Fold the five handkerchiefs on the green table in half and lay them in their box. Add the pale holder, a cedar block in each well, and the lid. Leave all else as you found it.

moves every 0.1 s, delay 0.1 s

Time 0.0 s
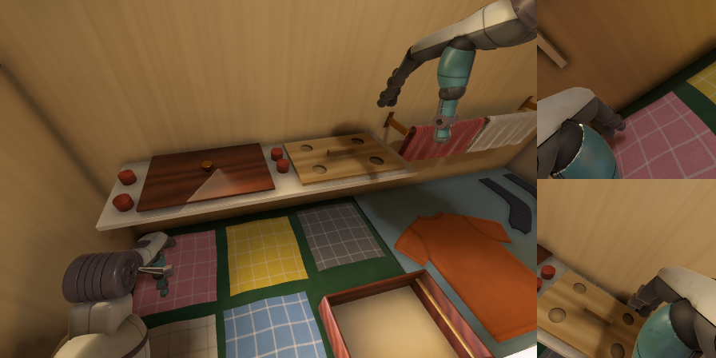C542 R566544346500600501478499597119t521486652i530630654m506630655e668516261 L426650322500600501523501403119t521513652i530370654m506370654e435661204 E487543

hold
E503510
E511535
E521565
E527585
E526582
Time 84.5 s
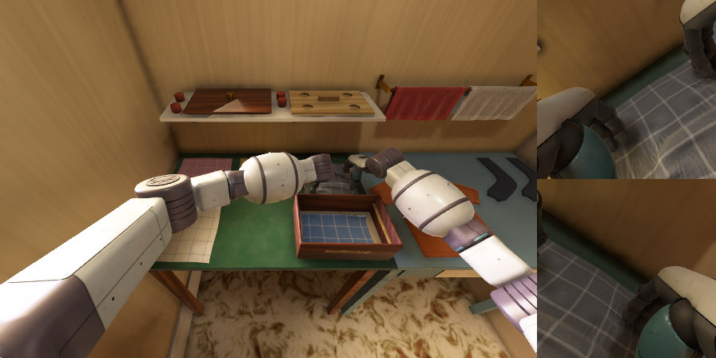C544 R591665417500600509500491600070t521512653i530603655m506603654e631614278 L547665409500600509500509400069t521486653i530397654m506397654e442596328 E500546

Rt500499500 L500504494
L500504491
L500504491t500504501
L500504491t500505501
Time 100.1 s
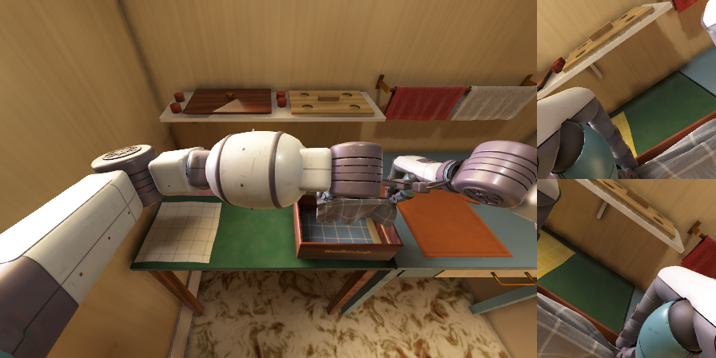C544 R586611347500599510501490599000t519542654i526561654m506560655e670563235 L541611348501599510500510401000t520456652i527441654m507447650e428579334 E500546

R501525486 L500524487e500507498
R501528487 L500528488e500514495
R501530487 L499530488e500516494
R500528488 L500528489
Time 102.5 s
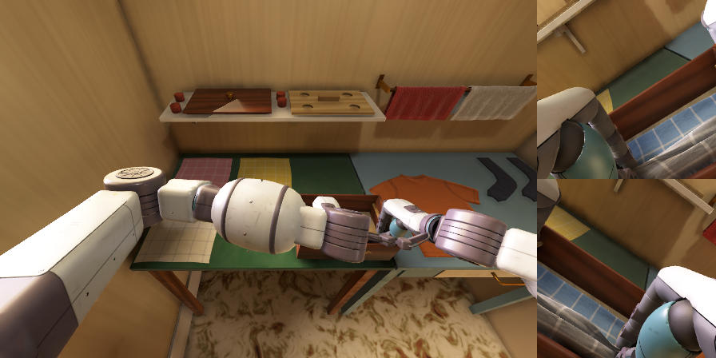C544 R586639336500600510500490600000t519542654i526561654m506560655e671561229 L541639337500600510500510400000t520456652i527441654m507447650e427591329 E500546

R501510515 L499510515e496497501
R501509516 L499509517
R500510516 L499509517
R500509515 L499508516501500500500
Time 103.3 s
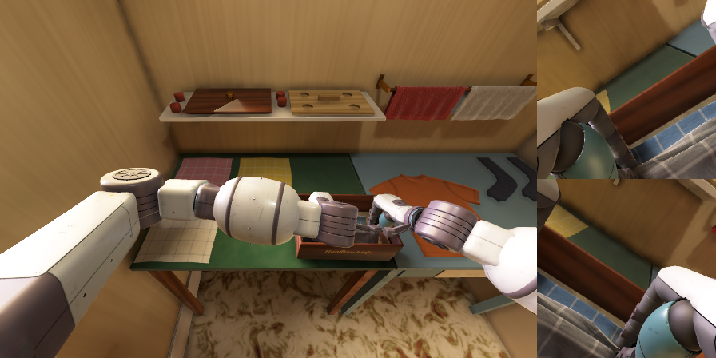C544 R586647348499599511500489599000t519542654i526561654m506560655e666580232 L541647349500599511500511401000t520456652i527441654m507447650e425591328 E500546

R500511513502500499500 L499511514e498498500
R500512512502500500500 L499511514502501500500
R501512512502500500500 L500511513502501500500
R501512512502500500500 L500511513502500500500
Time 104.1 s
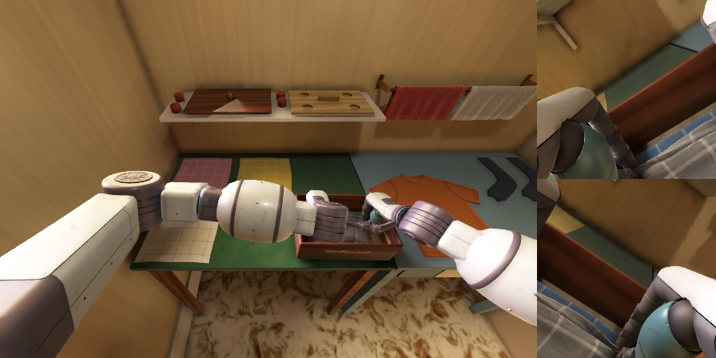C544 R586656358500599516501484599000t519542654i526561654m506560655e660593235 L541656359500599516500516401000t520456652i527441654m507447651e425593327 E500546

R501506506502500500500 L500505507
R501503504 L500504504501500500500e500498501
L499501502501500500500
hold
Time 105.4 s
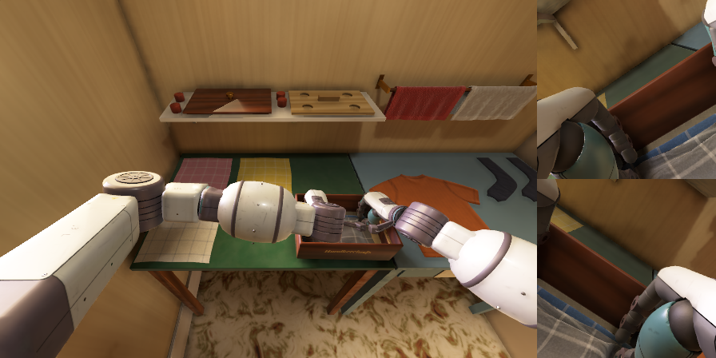C544 R586658361500598518500482598013t521541653i530574655m506576655e659596235 L540658361500598518500518402014t521460653i530425655m506426655e425593327 E500546

Ri500499499 Li500501500
Ri500498500 Lm500497500
hold
Lm500498500
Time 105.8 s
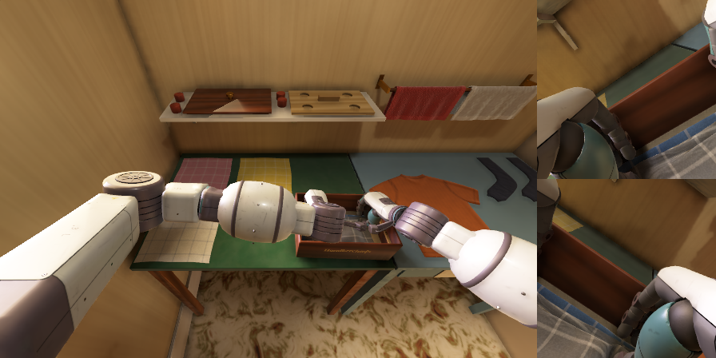C544 R586658361500598518500482598018t522539653i530577655m506577655e659596235 L540657361500598518500518402017t521461653i530423654m506423654e425593327 E500546

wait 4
R500499500 L500499500m500501500
hold
hold
Lm500501500
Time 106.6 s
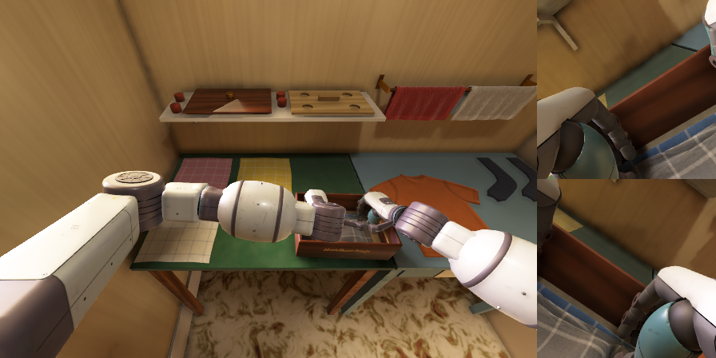C544 R586657361500598518500482598018t522539653i530577655m506577655e659596235 L540657362500598518500518402018t521461653i530423654m506422655e425593327 E500546

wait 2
R500492499 L500492498
R500485497e506488502 L500485497
R500480496 L500480496
R500482495 L500482495e499491504
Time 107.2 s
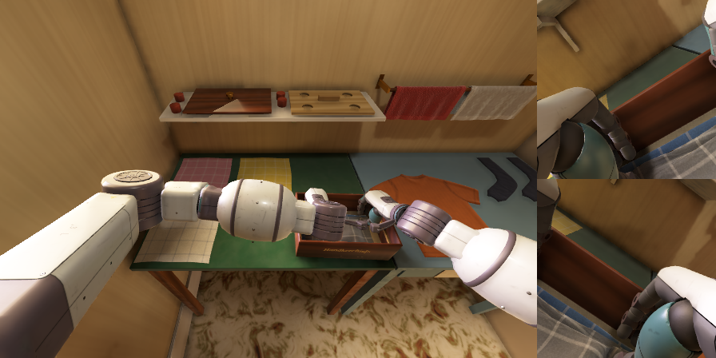C544 R586654360500598518500482598018t522539653i530577655m506577655e660594235 L540654361500598518500518402017t521461653i530423654m506423655e425592328 E500546

R500482496499500500500 L500482496499500500500e499490504
R500482495498500500500 L500482496e499491504
R500483495498500500500 L500483494498500500500e499493503
R500483495498500500500 L500483494498500500500
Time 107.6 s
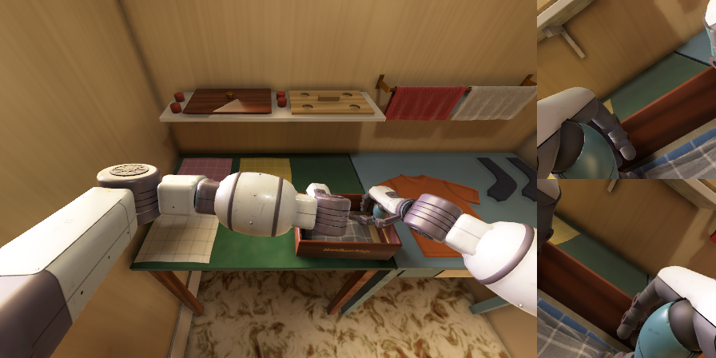C544 R586647358500599517500483599018t522539653i530577655m506577655e662588236 L540647359500599517500517401017t521461653i530423654m506423655e424589329 E500546

R501488497 L500489496498500500500
R500496498 L500497498
hold
hold
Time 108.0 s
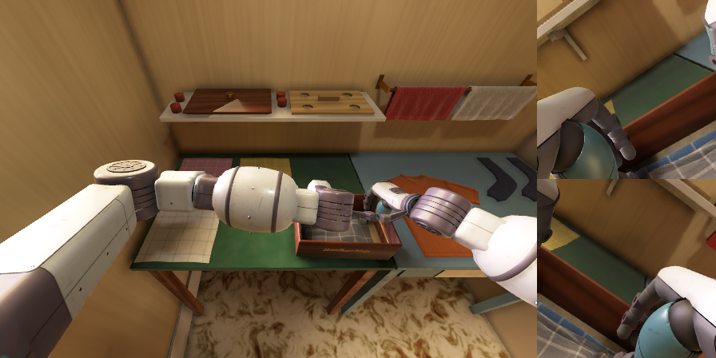C544 R586642357500599515500485599018t522539653i530577655m506577655e664585236 L540642357500599515500515401017t521461653i530423654m506423655e424587330 E500546

R500500500
R500495500499500500500 L500495501
R500485502498500500500 L500486502499500500500
R500478505498500500500 L500478505498500500500
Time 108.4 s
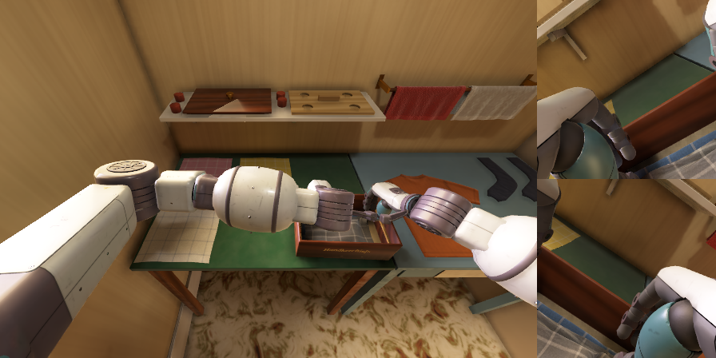C544 R586642356500599515500485599018t522539653i530577655m506577655e664585236 L540642357500599515500515401017t521461653i530423654m506423655e424587330 E500546

R499477508498500500500 L499477507497500500500e499486505
R496483512497500500500t500496501i500504500m500504500 L496482512497500500500t500504500i500496500m500497500e496486505
R491488517497500500500t500493501i500508500m500508500 L492488517497500500500t500507500i500493500m500493500e491488502
R484494523t500490500i500511500m500511500 L484494522t500510500i500490500m500490500e484492499
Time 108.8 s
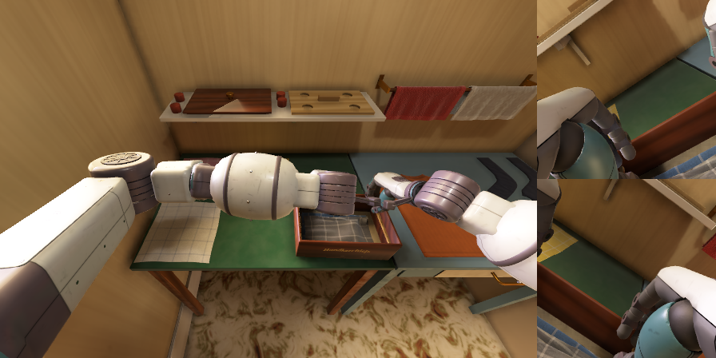C544 R586634359500599512500488599019t522538653i530577655m506578655e663584240 L540633360500599512500512401018t521461653i530423654m506422655e424582332 E500546

R476495528498500500500t500489500i500511500m500511500 L477494527498500500500t500511500i500489500m500489500e477491497
R468498531t500490500i500510500m500510500 L470498530t500511500i500490500m500490500e472492496
R464497534499500499500i500506500m500506500 L467498532m500493500e469491494
R465498532 L468499530499500500500e471492493
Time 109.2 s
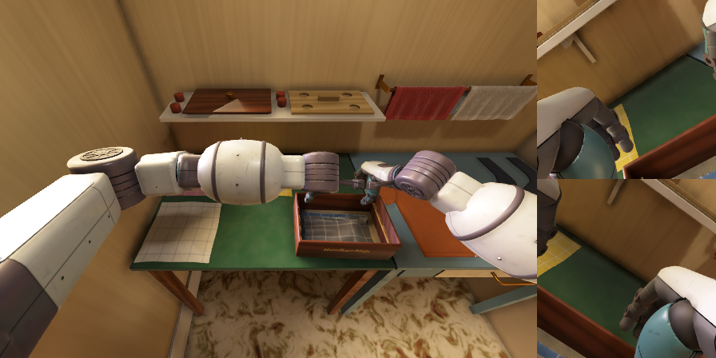C544 R577632369499600508500492600044t521526653i530591655m506591655e654597254 L532631370500600509500509400043t521474653i530410654m506410655e415579331 E500546

R471498527 L473498525e476493494
R481500517 L481500517e484496496
R492501507
R499499502
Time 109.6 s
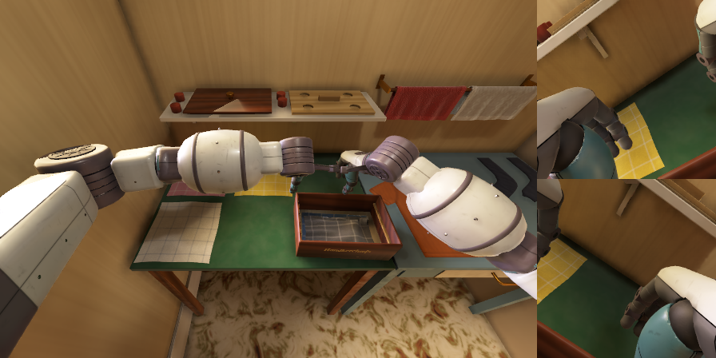C544 R565631380500600507500493600050t521523654i530593655m506594655e643606268 L521631380500600507500507400051t521478653i530407654m506406655e406576328 E500546

L501499499
hold
hold
Le501515495
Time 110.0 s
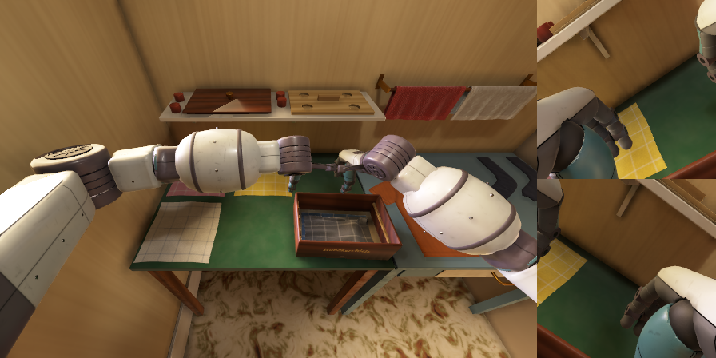C544 R565631381500600508500492600050t521523654i530593655m506594655e642606269 L520631381500600508500508400051t521478653i530407654m506406655e405576329 E500546

Le502529490
L501501499e504537487
Le505537486
Le507537486
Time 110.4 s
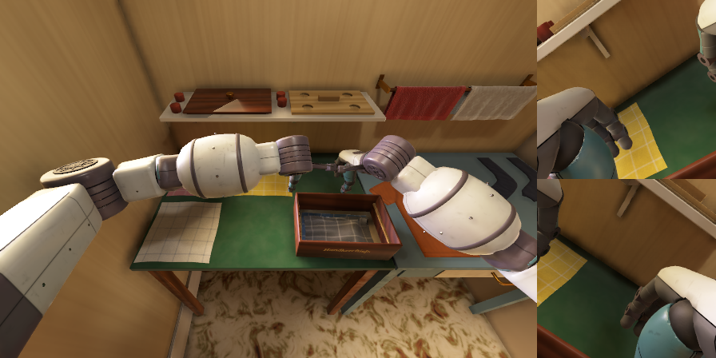C544 R565631381500600508500492600050t521523654i530593655m506594655e642606268 L520631381500600508500508400051t521478653i530407654m506406655e406585326 E500546

L500501500e508536485
L500501500e510535484
Le511534484
Le513534483
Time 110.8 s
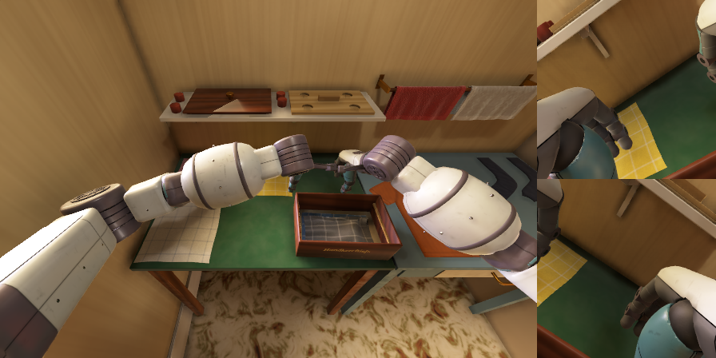C544 R565631381500600508500492600050t521523654i530593655m506594655e642606268 L520631381500600507500507400051t521478653i530407654m506406655e410599320 E500546

Le514534483
Le516532482
Le517531481
L500501500e514522486
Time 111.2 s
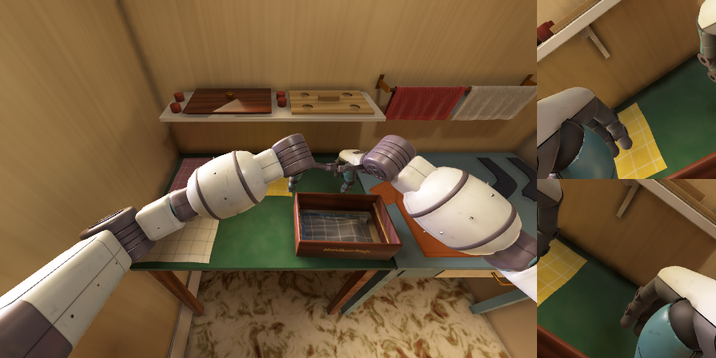C544 R565631381500600508500492600050t521523654i530593655m506594655e642606268 L520631381500600507500507400051t521478653i530407654m506406655e415612313 E500546

Le507511493
hold
hold
hold
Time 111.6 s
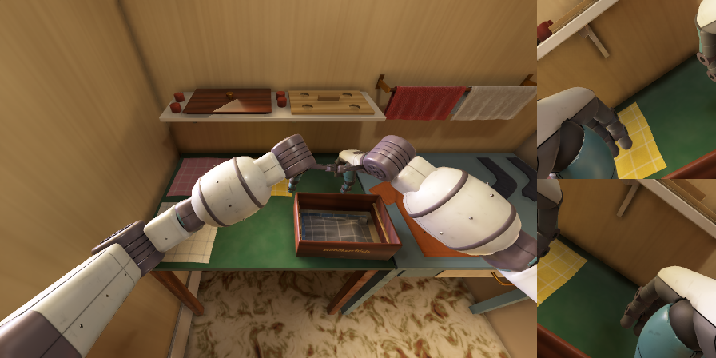C544 R565631381500600508500492600050t521523654i530593655m506594655e642606268 L520631381500600508500508400051t521478653i530407654m506406655e419619309 E500546

hold
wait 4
R495502505 L495502505
R489504511 L489504511
R482507519499500500500 L482507518499500500500
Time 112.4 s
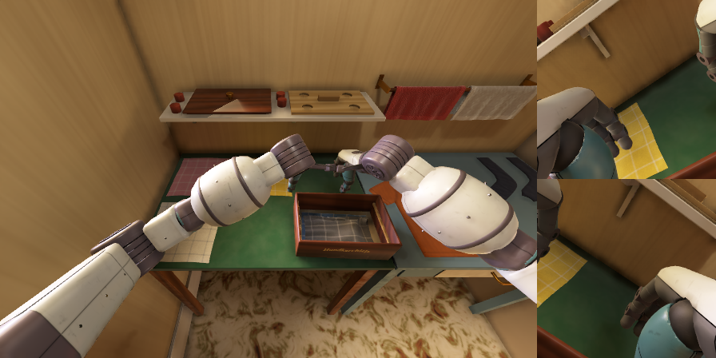C544 R564632382500600508500492600050t521523654i530593655m506594655e642607269 L519631382500600508500508400051t521478653i530407654m506406655e418618309 E500546

R478509523 L478508523
R474510527499499500500 L474510527
R472510529499500500500 L472511529
R471511529e470508529 L471511530499500500500e483493499
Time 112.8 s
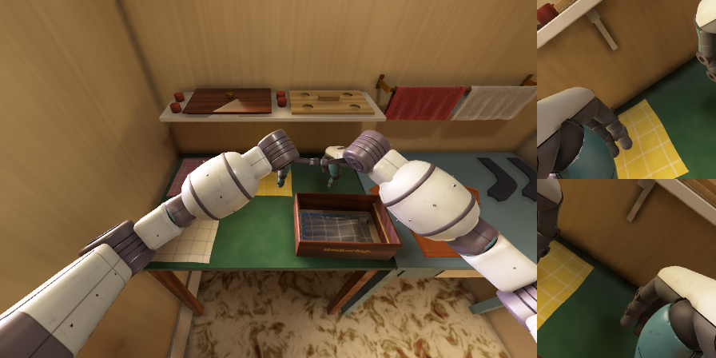C544 R555635391500600506500494600050t521523654i530593655m506594655e633611278 L510635391499600507500507400051t521478653i530407654m506406655e413617308 E500546

R471511529500500500500 L472510529e484492500
R474510528 L473509528e486493500
R476509525500500500500 L476509525500500499500e489495499
R481508520 L480507520
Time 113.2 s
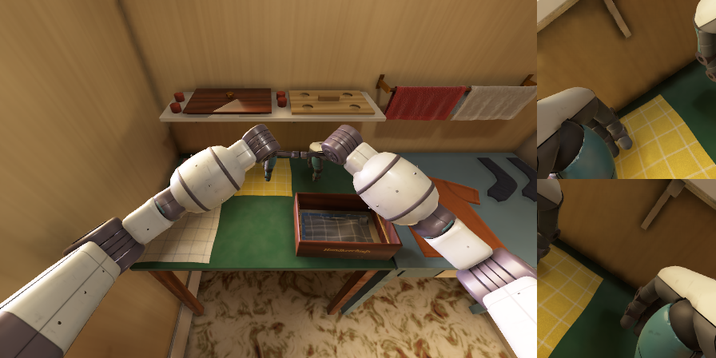C544 R544639403500600505500495600050t521523654i530593655m506594655e621614289 L499639403499600505500505400051t521478653i530407654m506406655e408614308 E500546

R486504515500500500500 L485505515500500500500
R492503508 L493503507
L498501503500500500500
hold
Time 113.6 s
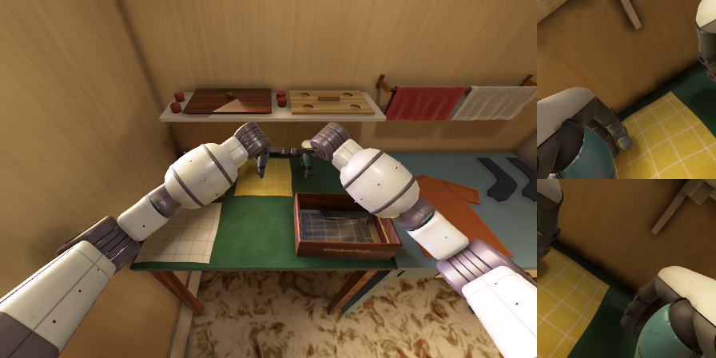C544 R538641408500600504500496600050t521523654i530593655m506594655e613615295 L494641408500600505500505400051t521478653i530407654m506406655e405613308 E500546

L500500499
hold
Le505507497
L501500500e515518491
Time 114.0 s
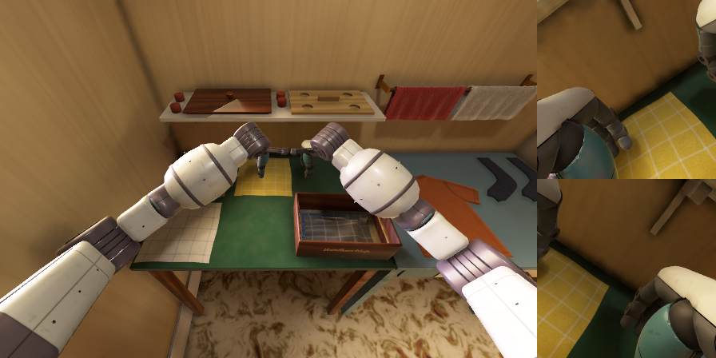C544 R538641408500600505500495600050t521523654i530593655m506594655e613615295 L494641408500600505500505400051t521478653i530407654m506406655e405613308 E500546

Le523527486
Le527529484
Le529529484
Le532527484
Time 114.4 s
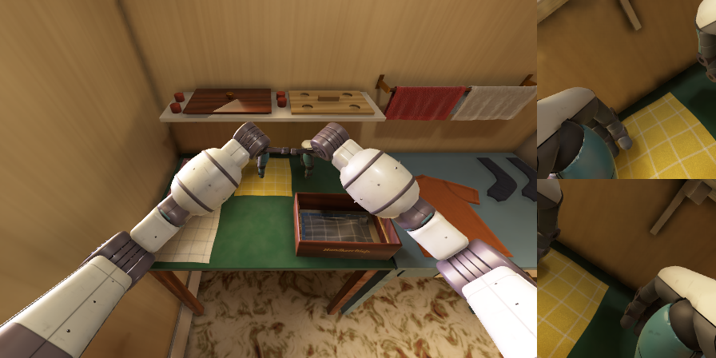C544 R538641408500600505500495600050t521523654i530593655m506594655e613615295 L494641408500600505500505400051t521478653i530407654m506406655e413622303 E500546

R500500500 Le534525484
Le534522484
hold
L500501500e510506496
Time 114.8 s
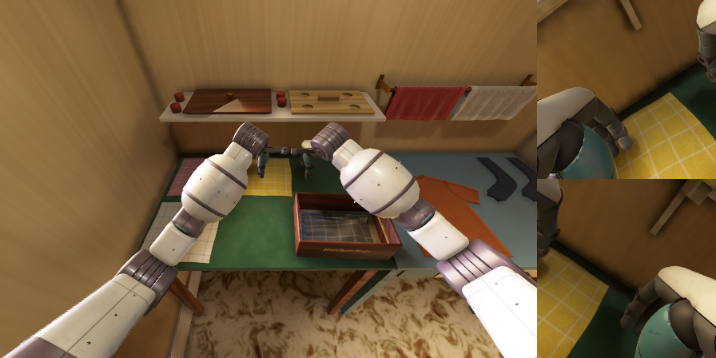C544 R538641408500600505500495600050t521523654i530593655m506594655e613615295 L494641408501600504500504400051t521478653i530407654m506406655e426632297 E500546

hold
hold
hold
hold
R495503502 L496503501
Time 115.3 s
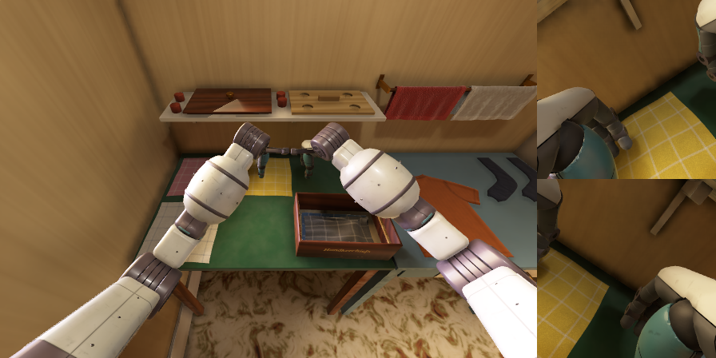C544 R539641408500600505500495600050t521523654i530593655m506594655e613615295 L494641408500600505500505400051t521478653i530407654m506406655e428634296 E500546

R490506504 L490506504
R483510508499500500500 L484510508499500500500
R480511511 L480512511
R478514513 L478514513
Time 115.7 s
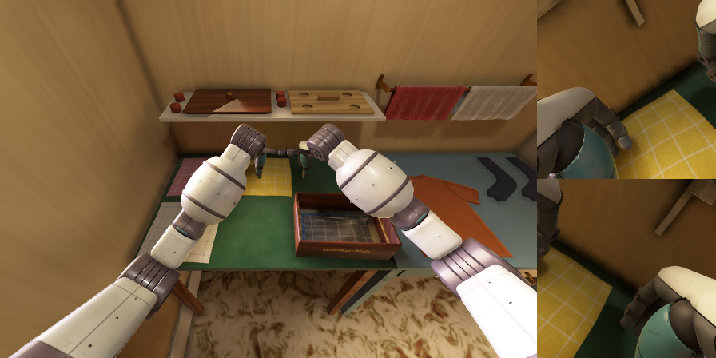C544 R535643410500600504500496600050t521523654i530593655m506594655e610616296 L490643410500600505500505400051t521478653i530407654m506406655e426634295 E500546

R479516514 L478516514499500500500
R480517515499500500500 L480517515
R482517516 L482517516
R483518517 L483518517
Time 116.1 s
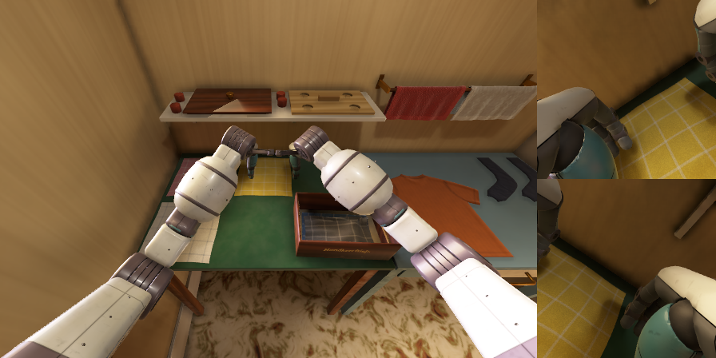C544 R527649415500600503500497600050t521523654i530593655m506594655e601618301 L482649415500600503500503400051t521478653i530407654m506406655e423633295 E500546

R485518518500500500500 L484518518499500500500
R487518518 L487518518
R490517517500500500500 L490516518
R493515514e488497508 L492514514
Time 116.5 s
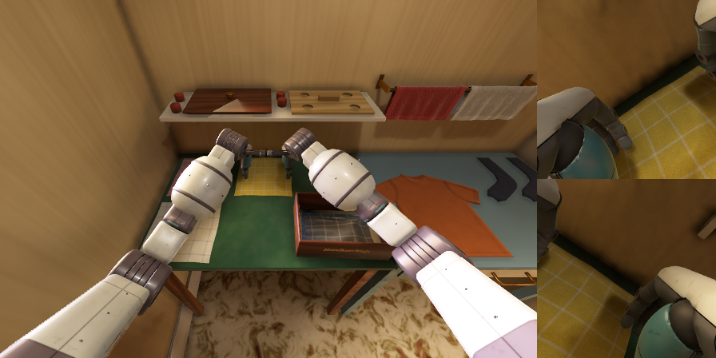C544 R520656423500600502500498600050t521523654i530593655m506594655e592618305 L476656423500600501500501400051t521478653i530407654m506406655e422631297 E500546

R495510511 L494510511
R498504506 L497506506
hold
R500500500
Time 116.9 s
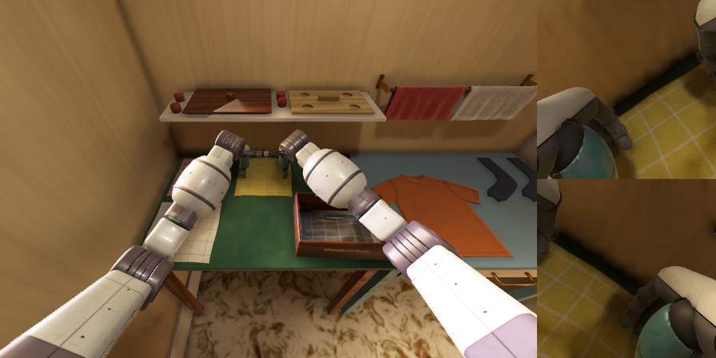C544 R518661427500600502500498600050t521523654i530593655m506594655e588617308 L473661427500600501500501400051t521478653i530407654m506406655e423630299 E500546

hold
hold
R500504500 L500503500
R501507500 L501506501
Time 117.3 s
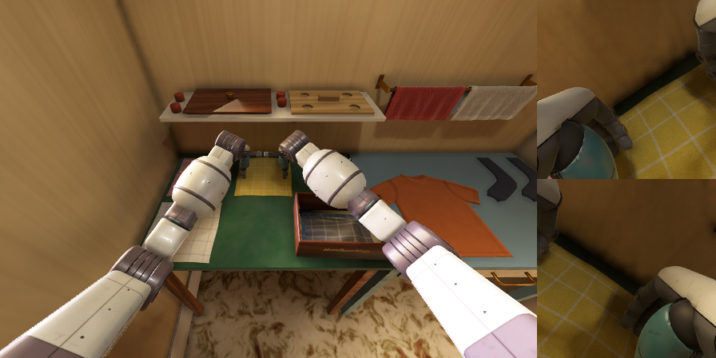C544 R518661427500600502500498600050t521523654i530593655m506594655e588618308 L473661427500600502500502400051t521478653i530407654m506406655e423630299 E500546

R501509500 L501509501
R501508500 L501509501
R500507500 L501508501
R500507500 L501507501
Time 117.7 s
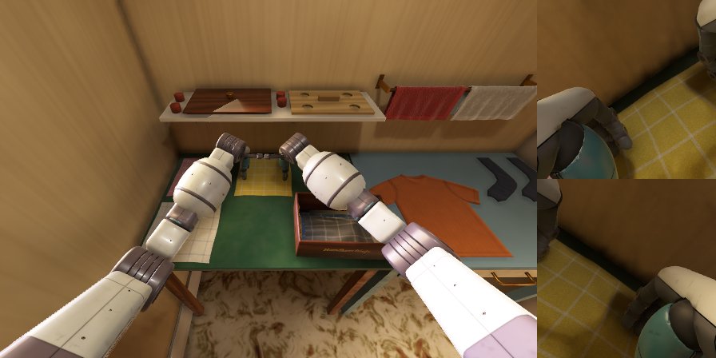C544 R518664427500600502500498600050t521523654i530593655m506594655e587619307 L474664428500600502500502400051t521478653i530407654m506406655e424631298 E500546

R500505500 L501505500
hold
hold
hold
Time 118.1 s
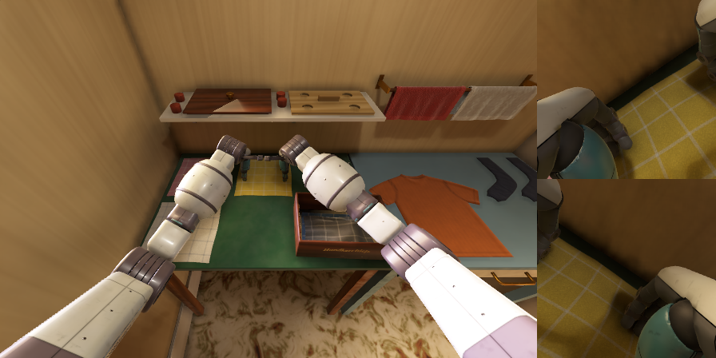C544 R518666428500600502500498600050t521523653i530593655m506594655e587619307 L474666428500600502500502400050t521477653i530407654m506406655e424631298 E500546

Rt500504500i500498500m500498500 Lt501497500i500501500m500502500
Rt500507500i500495500m500495500 Lt501494500i500504500m500505500
Ri500495500m500495500 Lm500505500
Ri500495500m500495500 Li500504500m500505500
Rt500506500i500495500m500495500 Lt500495500i500504500m500505500
